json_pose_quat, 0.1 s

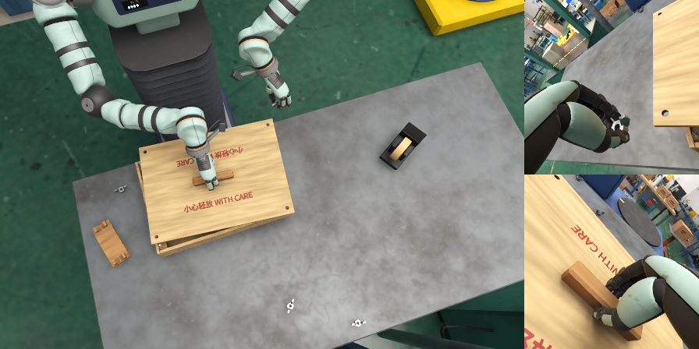R 572 27 987, 0 6 -100, 99 -11 -1, 17, tips 13 25 104, 18 54 105, 4 54 105. L 429 269 1054, 0 0 -100, -84 -54 0, 10, tips 13 -28 105, 18 -51 105, 4 -50 105. Base. Camera 945 44 2091, -29 10 -95, 31 95 1
{"right": {"position": [0.572, 0.027, 0.987], "rotation": [0.023, -0.744, -0.668, -0.021], "gripper": 0.017, "thumb": [0.013, 0.025, 0.104], "index": [0.018, 0.054, 0.105], "middle": [0.004, 0.054, 0.105]}, "left": {"position": [0.429, 0.269, 1.054], "rotation": [0.000, -0.879, 0.478, 0.001], "gripper": 0.010, "thumb": [0.013, -0.028, 0.105], "index": [0.018, -0.051, 0.105], "middle": [0.004, -0.050, 0.105]}, "base": [0.000, 0.000, 0.000]}

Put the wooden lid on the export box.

{"right": {"position": [0.571, 0.027, 0.996], "rotation": [0.022, -0.743, -0.669, -0.021], "gripper": 0.002, "thumb": [0.015, 0.047, 0.096], "index": [0.017, 0.041, 0.100], "middle": [0.004, 0.047, 0.102]}, "left": {"position": [0.428, 0.269, 1.054], "gripper": 0.000, "thumb": [0.015, -0.046, 0.098], "index": [0.017, -0.038, 0.100], "middle": [0.004, -0.045, 0.103]}}
